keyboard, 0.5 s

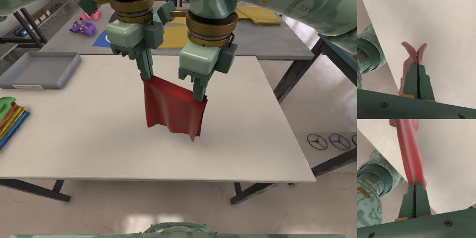R 45 237 239, 0 100 1, 45 -1 89, 2. L -74 233 303, 1 100 0, 45 -1 89, 2. Base. Head 0 54. Camera 514, 0 81 59, 100 0 0

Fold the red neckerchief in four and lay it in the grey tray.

R> d9 r11 w16 q12 x1 L> r12 s12 q12 x1
